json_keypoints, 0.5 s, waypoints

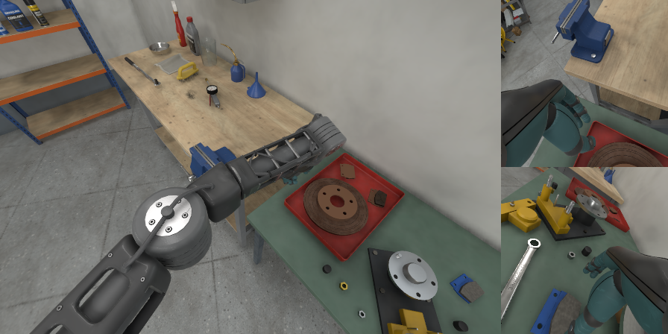R 131 -702 60, 0 1 -100, 90 44 0, 96, tips 15 -8 124, 24 102 125, 6 103 126, -10 40 66. L 635 -127 240, 24 -44 -86, 4 -89 46, 23, tips 15 -28 124, 20 -66 126, 3 -66 126, -12 -66 122. Base. Camera 234 5 779, 61 4 -79, 7 -100 0
{"right": {"points": [130.5, -702.6, 179.5, 78.4, -727.2, 59.4, 182.7, -676.6, 59.7], "thumb": [14.5, -8.5, 124.1], "index": [23.6, 102.2, 125.4], "middle": [6.2, 102.5, 125.6], "ring": [-9.8, 40.3, 65.8]}, "left": {"points": [605.2, -74.5, 343.8, 635.5, -146.0, 249.9, 633.6, -108.2, 230.1], "thumb": [14.8, -28.2, 124.2], "index": [20.5, -65.8, 125.8], "middle": [3.5, -65.9, 125.7], "ring": [-12.3, -66.0, 121.8]}, "base": [0.0, 0.0, 0.000]}

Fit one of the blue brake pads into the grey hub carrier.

{"right": {"points": [108.4, -710.5, 167.2, 57.2, -736.9, 47.0, 159.8, -682.7, 47.3], "thumb": [14.6, -8.7, 124.5], "index": [23.6, 102.6, 125.9], "middle": [6.1, 102.7, 125.6], "ring": [-9.9, 40.3, 65.9]}, "left": {"points": [605.4, -74.5, 343.8, 635.8, -145.9, 249.8, 633.9, -108.2, 230.2], "thumb": [15.0, -29.0, 124.3], "index": [20.5, -66.3, 125.8], "middle": [3.4, -66.3, 125.8], "ring": [-12.3, -65.8, 121.8]}}
